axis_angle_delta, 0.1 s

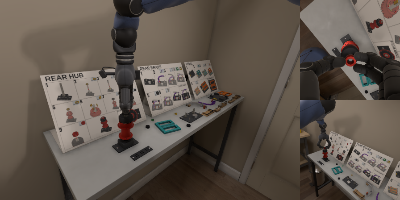R 820 -286 162, -1 -3 -100, 51 -86 2, 17, tips 0 -21 158, 15 18 160, -15 19 160. Base. Camera 548 162 421, 34 -86 -38, -92 -39 7

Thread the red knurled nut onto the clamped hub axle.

position: 0.1 0.0 -0.7; rotation: -0.10 -0.99 0.00 0.1; gripper: 0.2; thumb: 0.0 0.7 -0.3; index: 0.0 -0.6 -0.3; middle: 0.0 -0.7 -0.3
base: 0.0 0.0 0.0
